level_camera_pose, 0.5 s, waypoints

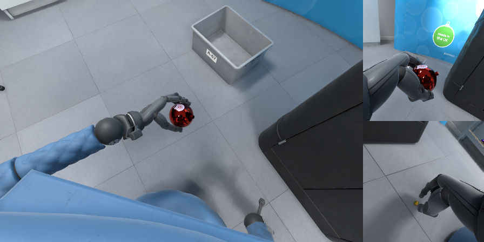R 337 930 -151, -8 99 7, 78 10 -62, 6, tips 16 30 123, 25 62 125, 6 44 75, -13 40 67. L 0 533 219, 80 59 -10, -24 16 -96, 71, tips 17 -7 123, 28 -93 125, 6 -95 124, -16 -89 121. Head 15 69. Camera 970, 0 93 36, 100 0 0
R584732212492599507578510438006t500500500i500500500m500500500r500500500 L500633305580559490476516404071t500500500i500500500m500500500r500500500 E500500

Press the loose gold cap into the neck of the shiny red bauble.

R585732212490599498592509462007 L500633305580559490476516404056t504463493i499525499m498513499 E499500
